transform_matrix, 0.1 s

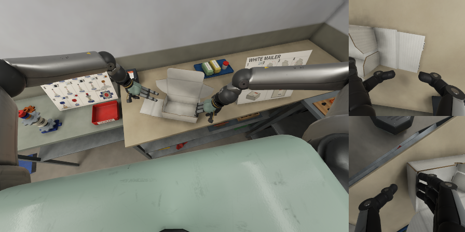R 418 -243 88, 20 18 -96, 34 91 25, 42, tips 0 -30 145, 23 33 147, 0 29 147, -23 28 146. L 599 103 86, 4 -29 -96, 34 90 -26, 45, tips 0 32 129, 23 -103 129, 0 -31 130, -23 -101 130. Base. Head -11 62. Camera 114 -12 695, 46 -9 -88, -18 -98 0
right matrix: -0.918 0.341 0.200 0.418 0.377 0.907 0.185 -0.243 -0.118 0.245 -0.962 0.088; gripper: 0.042; thumb: 0.000 -0.030 0.145; index: 0.023 0.033 0.147; middle: 0.000 0.029 0.147; ring: -0.023 0.028 0.146
left matrix: -0.938 0.345 0.039 0.599 0.320 0.902 -0.289 0.103 -0.134 -0.258 -0.957 0.086; gripper: 0.045; thumb: 0.000 0.032 0.129; index: 0.023 -0.103 0.129; middle: 0.000 -0.031 0.130; ring: -0.023 -0.101 0.130
base: 0.000 0.000 0.000
head: -0.185 1.080

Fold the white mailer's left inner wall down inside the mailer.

right matrix: -0.920 0.351 0.173 0.418 0.377 0.914 0.151 -0.247 -0.105 0.204 -0.973 0.074; gripper: 0.027; thumb: 0.000 -0.029 0.145; index: 0.023 0.031 0.147; middle: 0.000 0.025 0.147; ring: -0.023 0.034 0.149
left matrix: -0.926 0.373 0.052 0.601 0.347 0.899 -0.268 0.104 -0.146 -0.231 -0.962 0.073; gripper: 0.046; thumb: 0.000 0.033 0.129; ring: -0.023 -0.103 0.129
